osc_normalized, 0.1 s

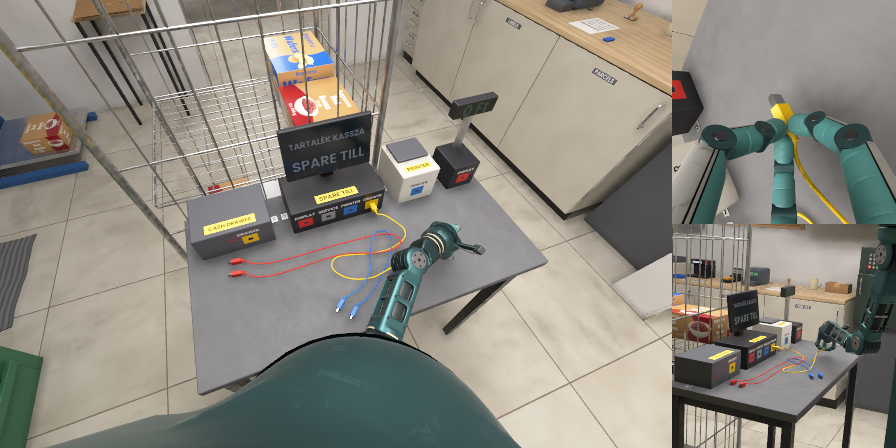R 607 -210 51, 55 -37 -75, -54 52 -66, 5, tips 0 -7 150, 11 7 153, -10 6 153. Base. Head 11 54. Camera 101 14 765, 57 11 -81, 19 -98 0

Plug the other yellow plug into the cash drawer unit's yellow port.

[-0.013, 0.032, 0.038, -0.052, 0.011, 0.049, 1.00, 0.000, 0.000, 0.000, 0.000, 0.000, 0.000, 0.000, 0.000, 0.000, 0.000, 0.000, 0.000, 0.000, 0.000]
